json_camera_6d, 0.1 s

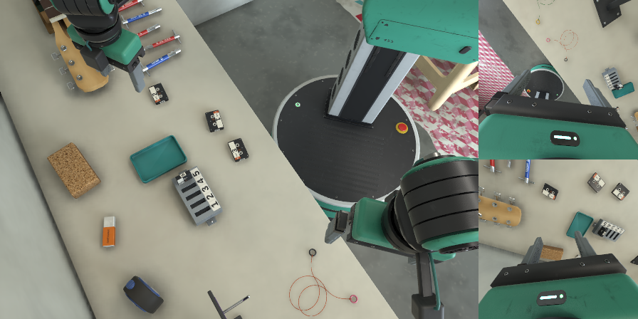R -220 -155 718, -2 39 92, 89 42 -16, 66. L 190 123 546, -2 39 92, -97 -23 8, 110. Camera 796, 2 -39 -92
{"right": {"position": [-0.220, -0.155, 0.718], "rotation": [0.454, -0.816, 0.357, 0.891, 0.425, -0.162], "gripper": 0.066}, "left": {"position": [0.190, 0.123, 0.546], "rotation": [-0.242, 0.891, -0.383, -0.970, -0.230, 0.078], "gripper": 0.110}}

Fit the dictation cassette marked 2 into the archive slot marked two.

{"right": {"position": [-0.213, -0.168, 0.759], "rotation": [0.595, -0.735, 0.324, 0.803, 0.553, -0.220], "gripper": 0.066}, "left": {"position": [0.190, 0.123, 0.546], "rotation": [-0.242, 0.891, -0.384, -0.970, -0.231, 0.077], "gripper": 0.110}}
